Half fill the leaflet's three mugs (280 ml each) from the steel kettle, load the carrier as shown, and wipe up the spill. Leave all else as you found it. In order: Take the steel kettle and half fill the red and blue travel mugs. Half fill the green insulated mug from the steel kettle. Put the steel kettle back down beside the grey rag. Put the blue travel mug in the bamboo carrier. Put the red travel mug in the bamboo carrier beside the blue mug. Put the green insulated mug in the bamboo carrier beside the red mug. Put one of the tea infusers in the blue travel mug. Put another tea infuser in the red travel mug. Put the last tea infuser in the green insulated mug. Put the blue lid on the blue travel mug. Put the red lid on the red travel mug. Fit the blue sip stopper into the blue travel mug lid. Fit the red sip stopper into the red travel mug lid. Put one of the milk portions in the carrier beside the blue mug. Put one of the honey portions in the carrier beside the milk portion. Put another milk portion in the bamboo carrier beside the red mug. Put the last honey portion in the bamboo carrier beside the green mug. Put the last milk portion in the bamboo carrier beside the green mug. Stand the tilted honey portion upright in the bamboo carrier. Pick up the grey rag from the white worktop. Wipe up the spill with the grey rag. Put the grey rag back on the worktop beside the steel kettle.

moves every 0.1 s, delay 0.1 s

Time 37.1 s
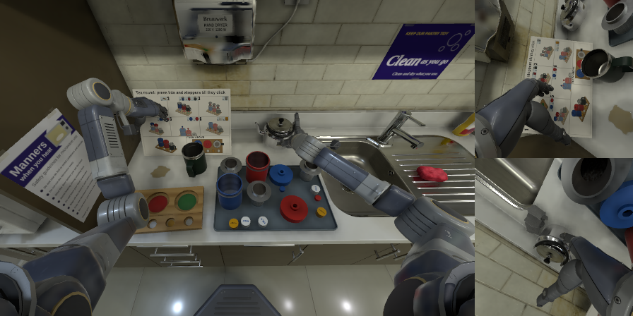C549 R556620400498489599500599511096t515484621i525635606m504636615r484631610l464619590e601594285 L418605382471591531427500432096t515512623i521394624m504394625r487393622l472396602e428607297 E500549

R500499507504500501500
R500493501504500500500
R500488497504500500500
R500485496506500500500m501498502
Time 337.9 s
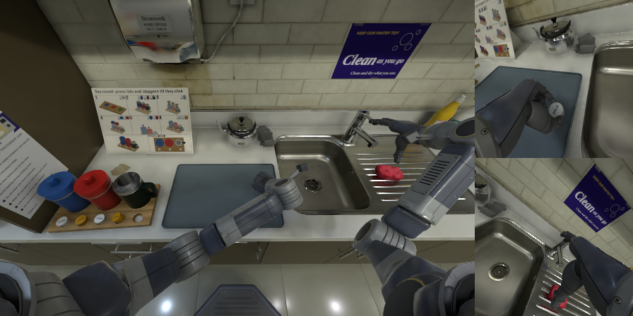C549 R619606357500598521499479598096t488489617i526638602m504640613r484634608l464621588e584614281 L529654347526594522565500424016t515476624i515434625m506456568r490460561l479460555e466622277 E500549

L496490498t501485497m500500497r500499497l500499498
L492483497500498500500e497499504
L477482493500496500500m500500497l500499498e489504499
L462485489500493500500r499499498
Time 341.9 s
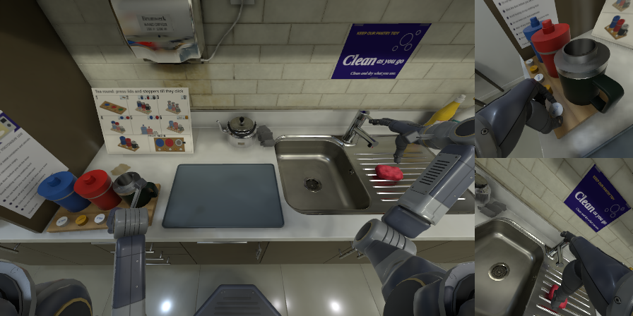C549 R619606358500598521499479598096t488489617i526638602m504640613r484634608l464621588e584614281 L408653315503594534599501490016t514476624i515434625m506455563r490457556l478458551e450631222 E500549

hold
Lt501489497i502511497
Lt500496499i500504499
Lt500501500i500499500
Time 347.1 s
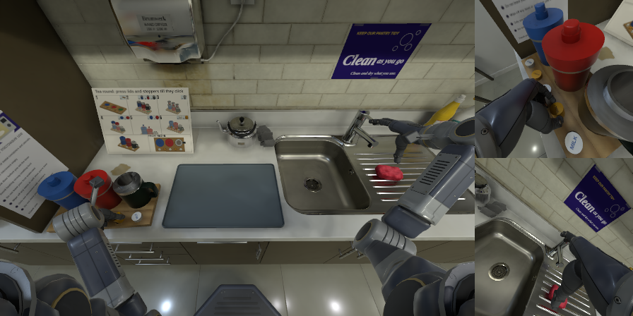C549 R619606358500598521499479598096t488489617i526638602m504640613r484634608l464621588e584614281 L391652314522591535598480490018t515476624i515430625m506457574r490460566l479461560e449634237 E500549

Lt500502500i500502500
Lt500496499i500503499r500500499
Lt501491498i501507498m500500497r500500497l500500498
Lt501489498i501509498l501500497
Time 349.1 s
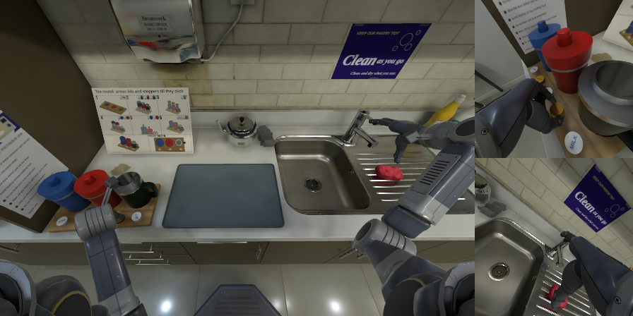C549 R619606358500598521499479598096t488489617i526638602m504640613r484634608l464621588e584614281 L391650314504594534600499490017t515475624i515432625m506455563r490458556l478459551e451633231 E500549

L502499499500500507500
L501499499500500505500
hold
hold
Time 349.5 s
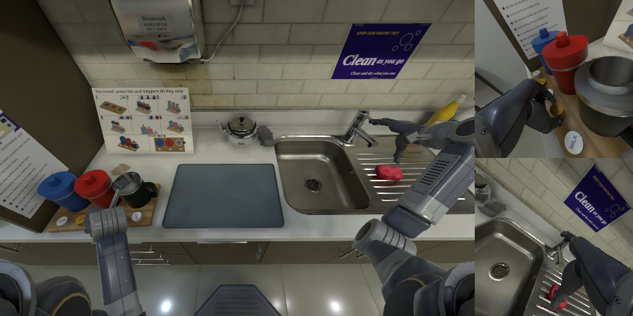C549 R619606358500598521499479598096t488489617i526638602m504640613r484634608l464621588e584614281 L392650314495594534599509490017t515475624i515432625m506455563r490458556l478459551e451632227 E500549

L500500499500500500500
hold
hold
hold
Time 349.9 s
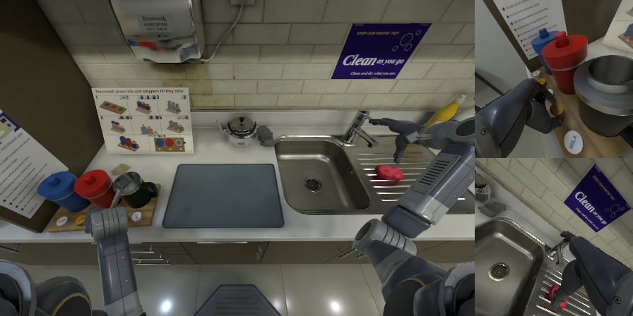C549 R619606358500598521499479598096t488489617i526638602m504640613r484634608l464621588e584614281 L392650314495594533599509490017t515475624i515432625m506455563r490458556l478459551e451632226 E500549

L498501498
L498502498
L498504498
L499504499
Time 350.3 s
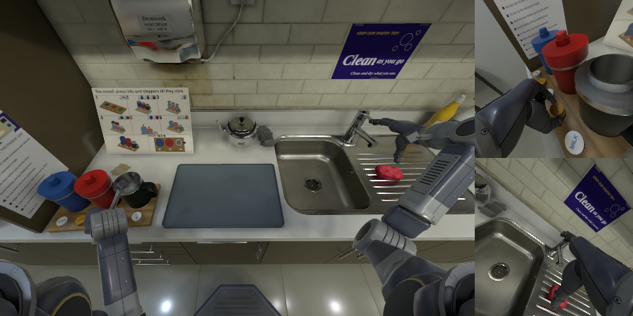C549 R619606358500598521499479598096t488489617i526638602m504640613r484634608l464621588e584614281 L392651314495594533599509490017t515475624i515432625m506455563r490458556l478459551e451632226 E500549

L500504499
L500504499
L499503499
hold
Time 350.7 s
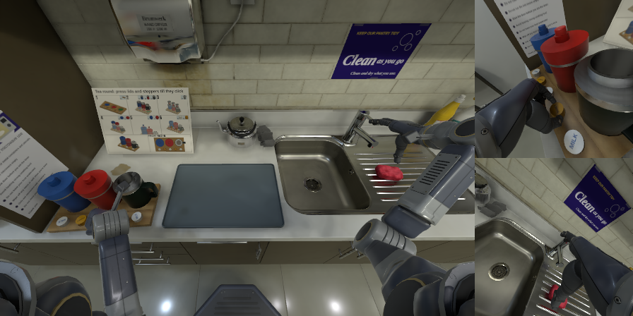C549 R619606358500598521499479598096t488489617i526638602m504640613r484634608l464621588e584614281 L392653314495594533599509490017t515475624i515432625m506455563r490458556l478459551e452632225 E500549

hold
Lt500495499i501504499
Lt500499500i500500501
Lt500502500i500498500
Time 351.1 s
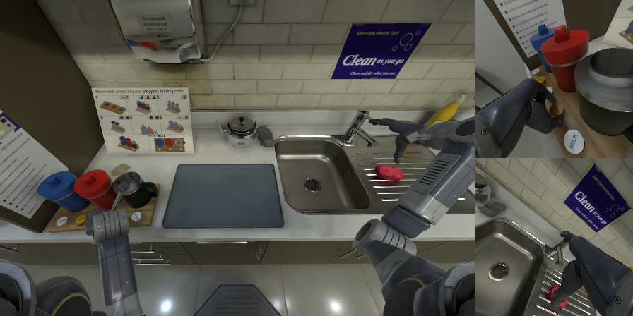C549 R619606358500598521499479598096t488489617i526638602m504640613r484634608l464621588e584614281 L391653314495594533599509490018t515476624i515431625m506455563r490458556l478459551e452632225 E500549

Lt500503500i500497500
Lt500504500i500496500
Lt500506500i500494500m500501503r500501502l500501501
Li500495500m500501506r500503503l500502505
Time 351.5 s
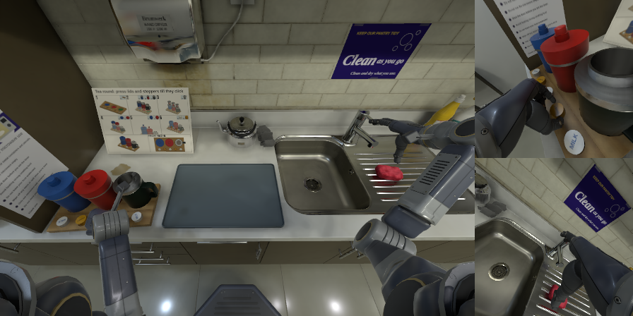C549 R619606358500598521499479598096t488489617i526638602m504640613r484634608l464621588e584614281 L391653314495594533599509490023t515479624i515428625m506455563r490458556l478459551e452632225 E500549

Li500496500r500501506l500501504
Lm500500506r500501504l500501503
Lm500500505r500500503l501501504
Lm500501505r500500502l501501504
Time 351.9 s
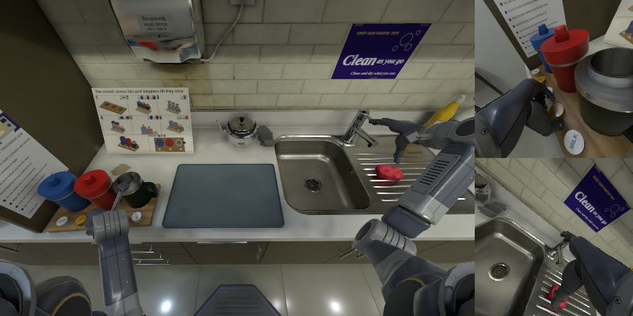C549 R619606358500598521499479598096t488489617i526638602m504640613r484634608l464621588e584614281 L391653314495594533599509490029t515483624i515423625m506456570r490460561l478460555e452632225 E500549

Lr500500502l501500504
Lr500500502l500500502
Lm500500501r500500502
Lr500500502
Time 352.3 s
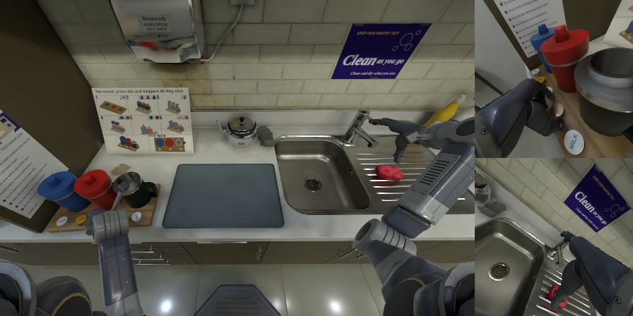C549 R619606358500598521499479598096t488489617i526638602m504640613r484634608l464621588e584614281 L391653314495594533599509490029t515484624i515423625m506457574r490460564l478461559e452632225 E500549

hold
L499494499500500499500
L499484499500500497500
L499476499500500495500
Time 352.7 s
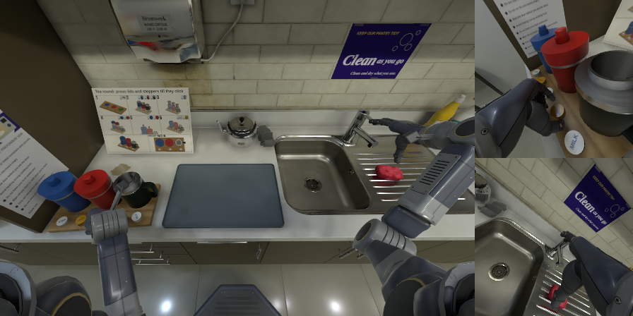C549 R619606358500598521499479598096t488489617i526638602m504640613r484634608l464621588e584614281 L391650314497594533599507490029t515484624i515423625m506457574r490460566l478461559e451632227 E500549

L499474499500500494500
L499480499501500495500
L499491499
hold
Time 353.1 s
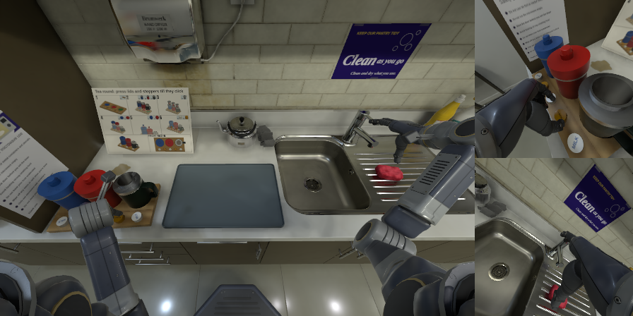C549 R619606358500598521499479598096t488489617i526638602m504640613r484634608l464621588e584614281 L392642314503594534600501490029t515484624i515423625m506457574r490460566l478461559e450633233 E500549

hold
hold
R488502507t518503506i498482514m500475511r503474512l504492508 L499491498499501500500
R475505516501500500500t527514507i495448523m500455512r503461513l509475518 L499484496499503500500
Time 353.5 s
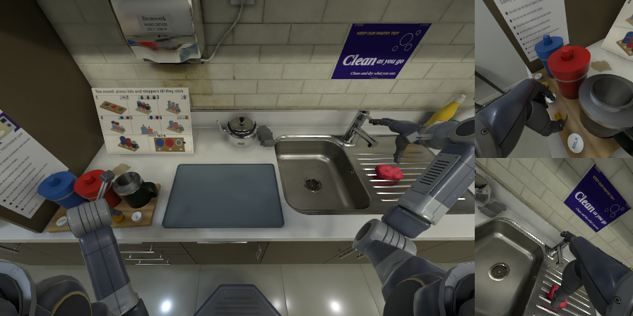C549 R617606359500598521499479598096t491489618i525636605m504635616r485629611l464620590e583614282 L391640314503594534599501490029t515484624i515423625m506457574r490460566l478461559e449633235 E500549

R464509524502500500500t524514506l508476517 L498484492499507501500
R458510528i497465509r501481503 L498489488498512502500
R455510529502500500500i500490501m500489500r500486501l501494503 L498496483497515503500
R455510530503500500500i500496500m500488500r500494500l500490503 L498501481497517504500
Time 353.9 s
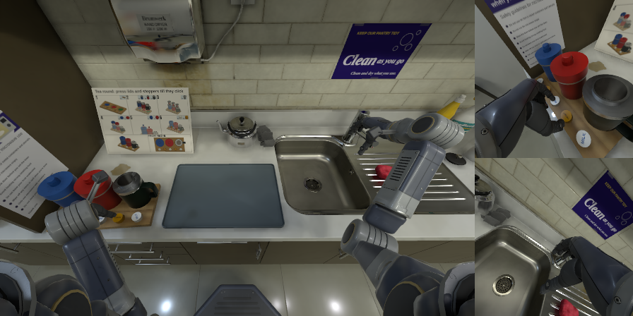C549 R601611371500597523499477597071t515504626i521586625m504594625r487592622l472596607e576617283 L391636309505595530596503474029t515484624i515423625m506457574r490460566l478461559e451633234 E500549

R455511530503500500500t500503498m500494500r500495500 L499504481497518504500
R456511530503500500500t500505499m500495500r500497500l500495502 L499506481497518503500
R456511530t500502500i500496500l500498500 L499508482497518503500
R455511530502500500500t501517500i500489500m500493499 L499509482497518504500
